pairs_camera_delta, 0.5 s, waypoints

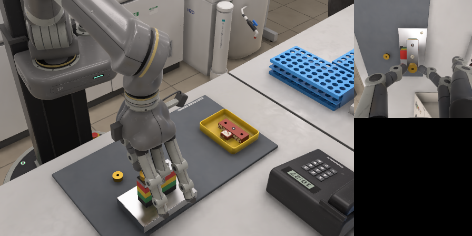R -63 106 859, -1 76 64, 61 51 -60, 27, tips 0 -27 175, 30 104 173, 0 23 178, -30 99 175. Base. Camera 769, 2 -76 -65

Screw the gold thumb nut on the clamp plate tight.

position x=-1 y=+0 z=+1 rotation rx=+0.8 ry=-42.2 rz=-35.4 grip=-8 thumb thumb_x=+0 thumb_y=+5 thumb_z=+0 index index_x=+0 index_y=+21 index_z=-16 middle middle_x=+0 middle_y=-3 middle_z=+0 ring ring_x=+0 ring_y=+26 ring_z=-19 | base forward=+0 left=+0 turn_left=+0.0
